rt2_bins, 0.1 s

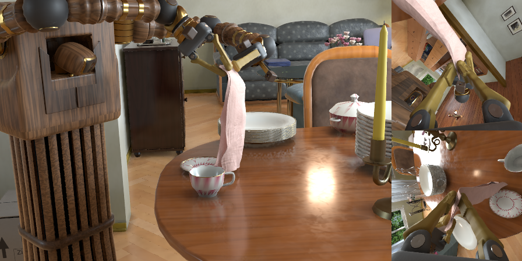R 530 187 286, 62 35 -70, -61 -35 -71, 2. L 496 263 279, 24 -96 -15, 87 14 47, 2. Camera 1317 -727 450, -68 69 -26, 72 69 -4

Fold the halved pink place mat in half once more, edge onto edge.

0 128 128 126 128 128 128 254 128 128 126 128 128 128 254
